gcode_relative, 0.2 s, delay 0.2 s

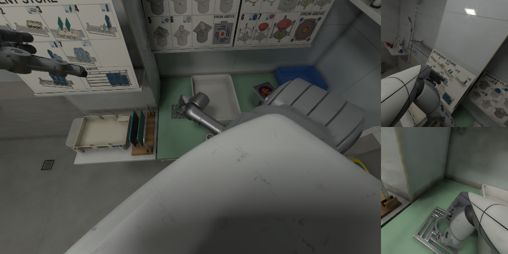R 540 -351 21, 19 37 -91, 85 -52 -3, 22, tips 14 23 134, 15 76 135, 7 47 73, -11 43 65. L 404 -20 634, 27 -76 -59, -94 -34 0, 104, tips 9 10 133, 25 -112 135, 7 -113 135, -11 -113 131. Base. Camera 101 -44 780, 35 -32 -88, -67 -74 0

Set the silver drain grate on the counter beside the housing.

T1 G91 G1 X-10.0 Y6.3 Z23.0 A0.2 B-0.1 C-1.0 S7.9
T1 M100 (middle) 0.0 0.5 -1.9
T1 M100 (ring) 0.0 0.4 -0.9
